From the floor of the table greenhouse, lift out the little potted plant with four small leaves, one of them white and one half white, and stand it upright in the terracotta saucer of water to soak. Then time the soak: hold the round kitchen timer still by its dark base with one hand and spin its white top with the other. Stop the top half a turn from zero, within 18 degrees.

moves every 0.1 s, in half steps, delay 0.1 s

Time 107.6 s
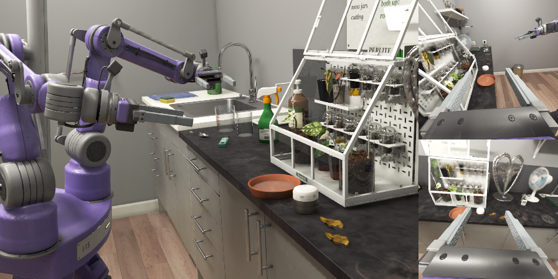C514 R488548490593524527528502404080e368508552 L509548628531512406405500469080e419506619

hold
R502492500 L502492500
R502476498e504482501 L502476498e502478500
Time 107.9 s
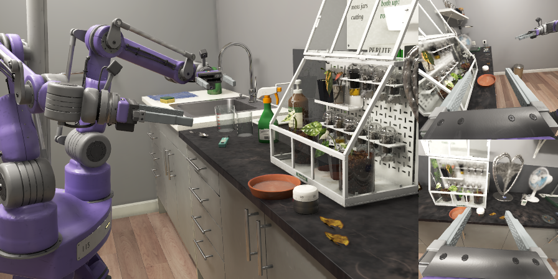C514 R488548490593524527528502404080e368508552 L509548628531512406405500469080e419506619

R502462498500500498500e508464503 L502462498500500498500e506456501
R504462499e510458504 L504462499e510448502
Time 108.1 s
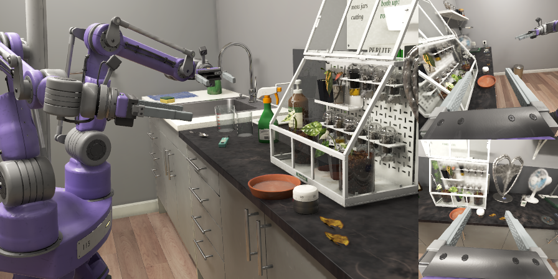C514 R488543490593524527528501404080e368508552 L508543628531512406405501469080e419505619

R504478499500500502500e509470506 L506478499e510460502
R498492502e505486505 L496494501500500502500e506480501
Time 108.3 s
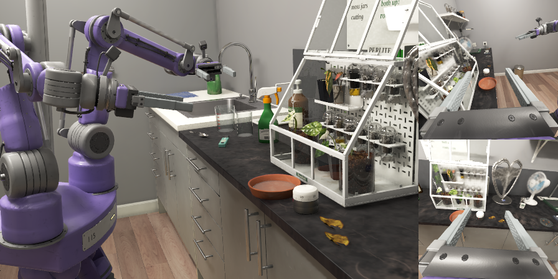C514 R488540489593523527528501404080e369503553 L509540628531512406405502469080e420499619

R491502503 L489502502500500502500
R491502503
